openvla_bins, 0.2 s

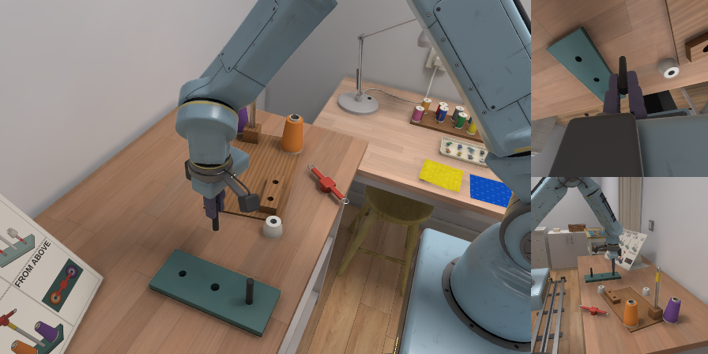R -91 56 667, -5 76 65, 56 -52 65, 10. Camera 587, 6 -76 -65

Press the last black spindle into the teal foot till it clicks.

108 150 110 128 128 128 1
